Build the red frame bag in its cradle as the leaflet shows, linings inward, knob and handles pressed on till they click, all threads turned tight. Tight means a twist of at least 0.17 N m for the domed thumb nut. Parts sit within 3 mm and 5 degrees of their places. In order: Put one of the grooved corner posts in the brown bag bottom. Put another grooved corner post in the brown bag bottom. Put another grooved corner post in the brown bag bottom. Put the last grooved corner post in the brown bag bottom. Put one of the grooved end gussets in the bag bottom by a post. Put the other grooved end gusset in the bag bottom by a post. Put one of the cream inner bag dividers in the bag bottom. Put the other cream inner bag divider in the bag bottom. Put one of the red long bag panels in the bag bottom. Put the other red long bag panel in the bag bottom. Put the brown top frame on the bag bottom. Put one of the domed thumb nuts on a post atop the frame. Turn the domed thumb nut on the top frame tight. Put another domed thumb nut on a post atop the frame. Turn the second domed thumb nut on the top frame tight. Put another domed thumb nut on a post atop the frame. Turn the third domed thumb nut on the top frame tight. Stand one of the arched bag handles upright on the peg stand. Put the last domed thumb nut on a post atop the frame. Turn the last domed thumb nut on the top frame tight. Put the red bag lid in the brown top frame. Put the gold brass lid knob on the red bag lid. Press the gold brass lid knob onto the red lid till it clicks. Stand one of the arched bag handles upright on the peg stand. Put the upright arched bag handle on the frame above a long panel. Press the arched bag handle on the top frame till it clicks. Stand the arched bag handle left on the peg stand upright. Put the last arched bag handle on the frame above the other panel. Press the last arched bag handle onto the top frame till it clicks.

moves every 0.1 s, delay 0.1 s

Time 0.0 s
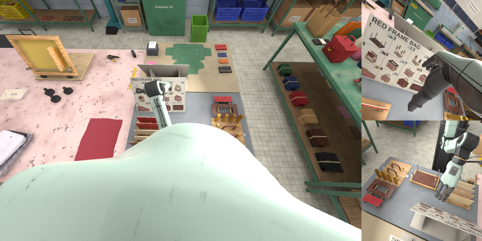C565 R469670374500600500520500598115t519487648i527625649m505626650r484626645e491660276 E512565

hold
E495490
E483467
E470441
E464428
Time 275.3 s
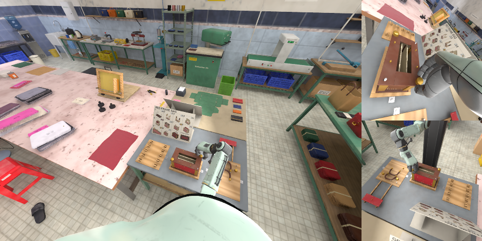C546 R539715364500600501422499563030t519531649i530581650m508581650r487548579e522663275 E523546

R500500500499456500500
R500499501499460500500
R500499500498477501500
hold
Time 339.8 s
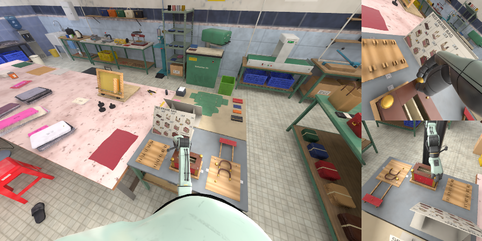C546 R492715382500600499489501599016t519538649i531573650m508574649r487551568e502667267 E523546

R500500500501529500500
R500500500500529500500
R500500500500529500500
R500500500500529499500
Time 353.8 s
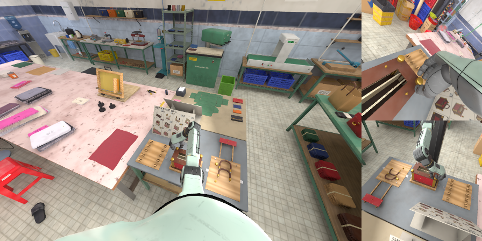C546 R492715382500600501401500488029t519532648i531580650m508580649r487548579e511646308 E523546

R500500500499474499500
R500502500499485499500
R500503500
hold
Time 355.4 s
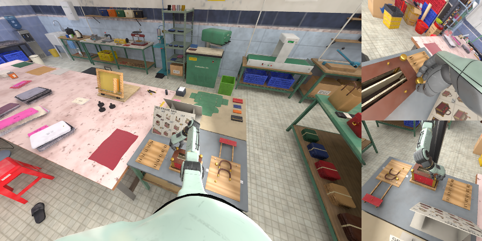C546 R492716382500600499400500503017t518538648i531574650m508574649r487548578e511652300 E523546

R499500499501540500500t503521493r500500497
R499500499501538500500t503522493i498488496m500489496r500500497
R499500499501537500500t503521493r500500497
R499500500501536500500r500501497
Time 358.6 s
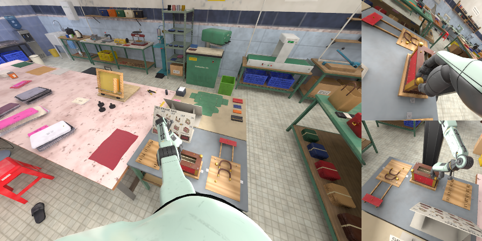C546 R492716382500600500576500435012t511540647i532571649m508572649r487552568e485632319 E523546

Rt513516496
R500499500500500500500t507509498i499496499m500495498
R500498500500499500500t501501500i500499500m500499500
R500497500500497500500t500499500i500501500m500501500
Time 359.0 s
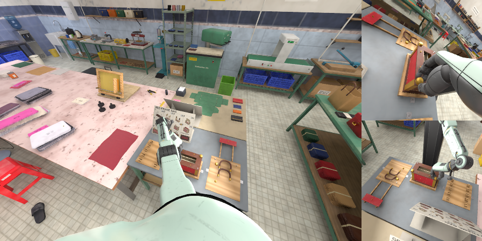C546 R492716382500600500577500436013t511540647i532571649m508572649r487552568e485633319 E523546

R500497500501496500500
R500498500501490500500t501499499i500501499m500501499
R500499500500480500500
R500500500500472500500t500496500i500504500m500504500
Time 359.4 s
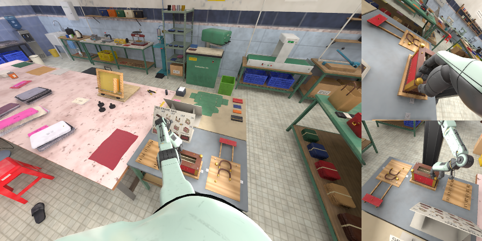C546 R492715382500600500585500447017t511538647i532573649m508574649r487552568e485640312 E523546

R500501500500469500500t504494501i499506501m500507500r500498505
R500501499500466500500t506495502i499506501m500507501r500499506
R500501499501462500500t507497501m500504500r500499506
R500501499501460500500m500501501r500499506
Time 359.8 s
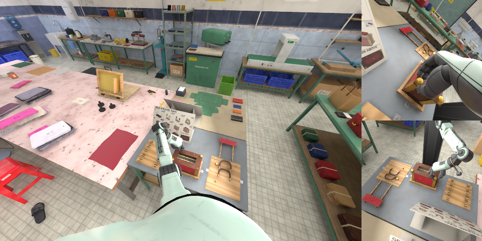C546 R492715382499600499600501494028t515532648i531579650m508581649r487551573e487653296 E523546

R501500499501459499500i500501500r500498505
R501500499501471499500t501500500r500498505
R500500499501488500500
hold
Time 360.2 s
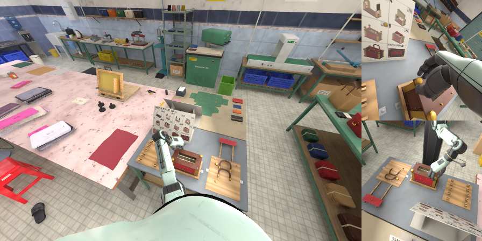C546 R492715382500600500591500542029t518532648i531580650m508581650r487549579e491661284 E523546

R500502501t501500500
Rm500499499
Rt501503500i500496500m500495499
R500501500500501500500t500504500i500495500m500495500
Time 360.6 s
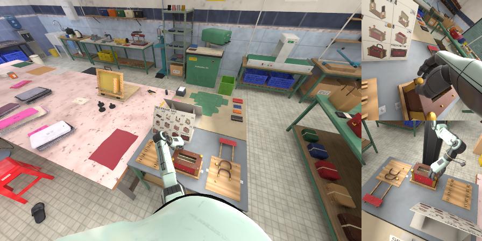C546 R492715382500600500591500542029t519532648i531580650m508580650r487548580e491661283 E523546

R500502500500502500500
R500502500500502500500t500503500i500495500m500496500
R500501500500503500500t500503500i500496500m500495500
R500500500500505500500t501500500i499500500m500499500
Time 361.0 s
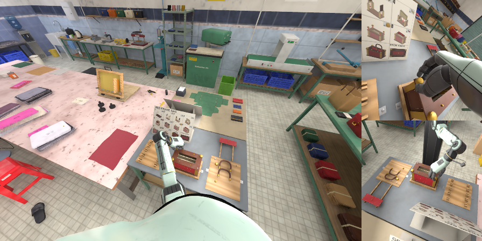C546 R492716382500600500592500540020t519536648i531574650m508575650r487548580e491660284 E523546

R500500500500517500500t501509497i499496498m500496498r500500498
R500501500500532500500t502519494i498492497m499492496r500500496
R500500501500538500500t502524492i498489496m499490495
R500499501499538500500t504522493r500500496
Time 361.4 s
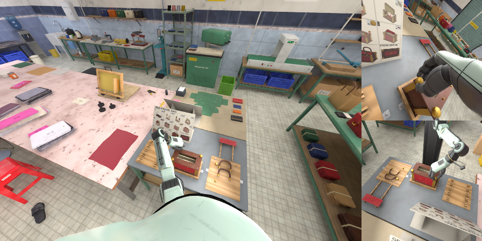C546 R492716383500600501600500507015t517538647i531573649m508573649r487548577e487654296 E523546

R501499499499536500500t507520494i498490497m500490496r500500497
R501499498499532500500t511520494i497490497m500488496r500500497
R501499497499528500500t515521494m500487495r500501497
R501499498499525500500r500501497
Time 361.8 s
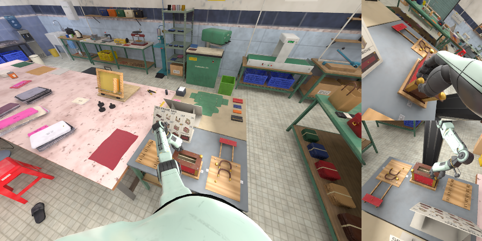C546 R492716383500600501590500457013t512539647i531570649m508574649r487548573e484640311 E523546

R500499499499522501500
R500499499500514501500t515522493r500501497
R500499499
hold
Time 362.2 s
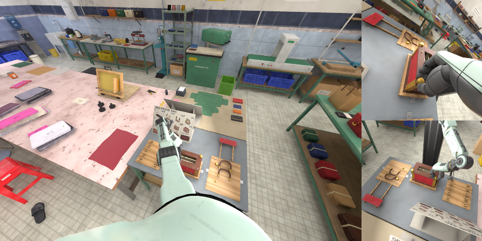C546 R492716382500600501577500436014t513539647i531569649m508574649r487550570e484633318 E523546

Rt515521493i498493498r500501498
Rt511515496i499495499m499491497r500501499
R500500499t503504499i500498499m500497499r500500501
R500501499t500499500i500500499m500500499r500499501
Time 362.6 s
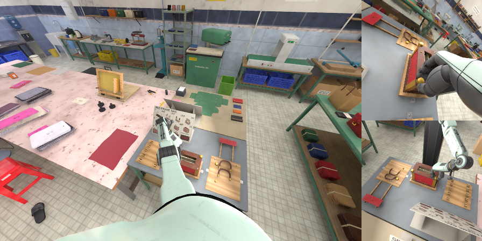C546 R492716382500600501577500436014t514539647i531570649m508575650r487551568e485633318 E523546

R500500499t500499500i499501500m500501500
Ri499502500m500501500
R500499500t501500500m500501500
Rt501497500i500503500m500504500
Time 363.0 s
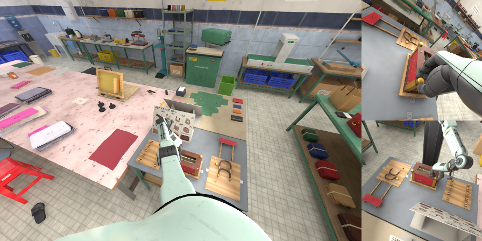C546 R492716382500600500576500435019t513537648i531572649m508576649r487550569e485633319 E523546

R500499500t503494500i500509500m500506500r500499504
Rt505493500i500511500r500499507
Rt505496501i500507501
Rr500499506
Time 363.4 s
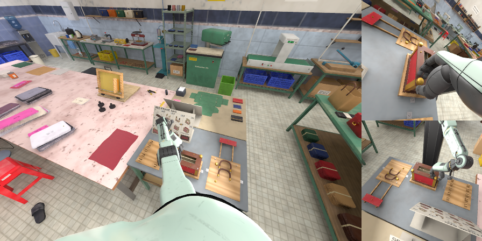C546 R492715382500600501576500435033t517530648i531582649m508582650r487549575e485633319 E523546

R500499500500499500500t502501501m500499500r500499505
R500498500500494500500t501503500
R500497500500490500500t501501500i500499500r500500502
R500497499500488500500
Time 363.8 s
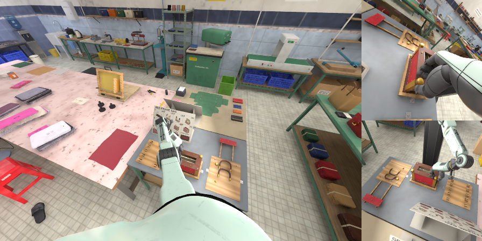C546 R492715382500600500581501442031t519532648i531582650m508581649r487548579e485636316 E523546

R500496499500487500500
R500496500500487499500
R500497500500487499500
R500497500500487500500
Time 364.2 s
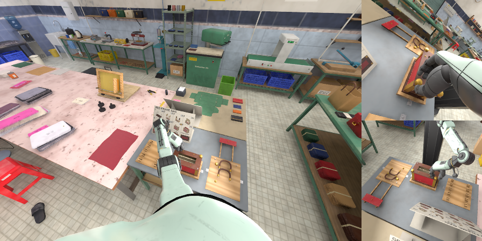C546 R492713382500600500591500459031t520531649i531581650m508581649r487548580e485643309 E523546

R500497500500487500500
R500497500500487500500
R500497500500487500500
R500496500501487500500
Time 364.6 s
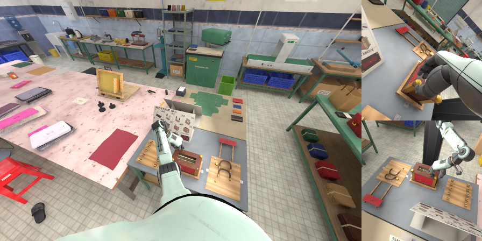C546 R492712382500600499598500479031t520531649i531581650m508581649r487548580e485648303 E523546

R500496500501487500500
R500497499500487500500
R503494499500488500500
R513486499500490501500
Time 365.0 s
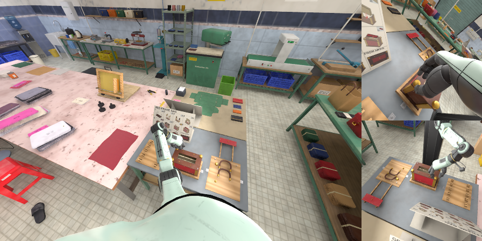C546 R492709382500600500600500498031t520531649i531581650m508581649r487548580e487653296 E523546

R526482497500490502500
R542490495500486504500
R554501493500482505500
R558507493499481505500
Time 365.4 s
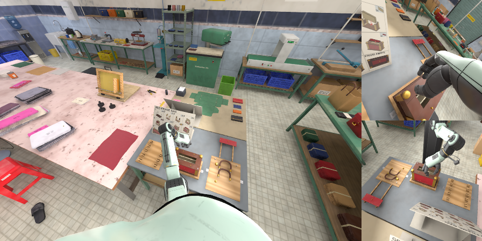C546 R509705380494600499598506520031t520531649i531581650m508581649r487548580e497660287 E523546

R558510493499481504500
R558512494499481504500
R557513493498481504500
R557512494498482504500
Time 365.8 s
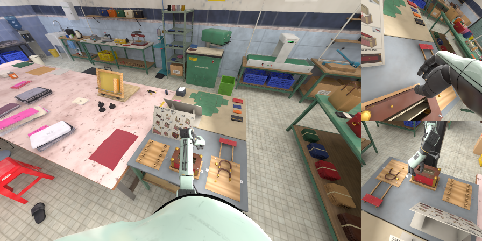C546 R534710377488599493587514548031t520531649i531581650m508581649r487548580e508664278 E523546

R558512494498482504500
R558511494498481504500
R557512494497481504500
R557512494497481503500
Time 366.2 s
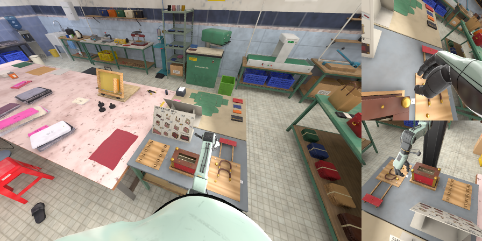C546 R559715374484597484568522570031t520531649i531581650m508581649r487548580e518662279 E523546

R557512495497481503500
R557512494497482502500
R555511494497482502500
R547509495497484502500
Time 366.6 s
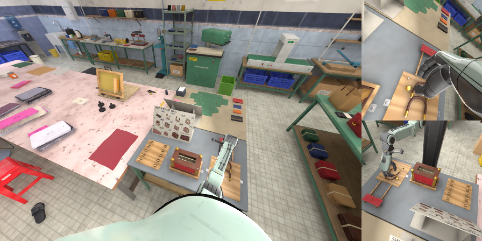C546 R584720370486596474544529585031t520531649i531581650m508581649r487548580e534655286 E523546

R538507496497488501500
R525505497498492500500
R515502498499495499500
R506501499500497499500
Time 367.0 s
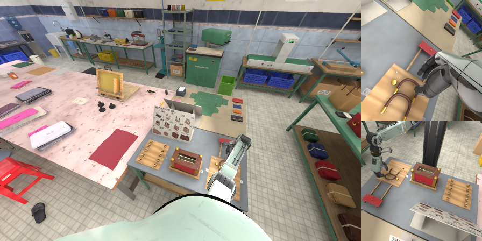C546 R596723369488594469532533589031t520531649i531581650m508581649r487548580e544647292 E523546

hold
R500500500
R500500500
R500501500
R500506500e500506500
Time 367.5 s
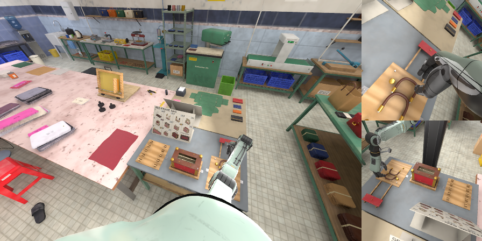C546 R597723369489595469531533589031t520531649i531581650m508581649r487548580e544647292 E523546

R500513500e500514500
R499520500e500520500
R500525500e500521500
R500526500e500520501
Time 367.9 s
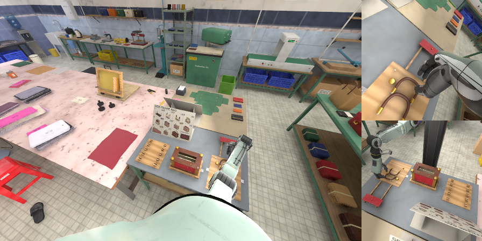C546 R597723369489595469531533589031t520531649i531581650m508581649r487548580e544648292 E523546

R500521500e500520500
R500518500e500521500
R500514500e499522499
R500507500e499514499
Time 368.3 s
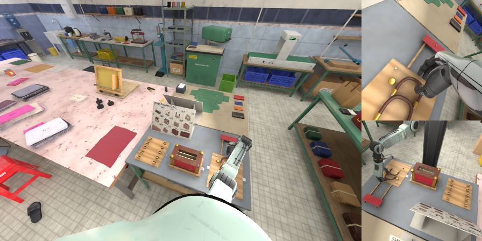C546 R597724369489595469531533589031t520531649i531581650m508581649r487548580e544648292 E523546

hold
R500499500
hold
hold
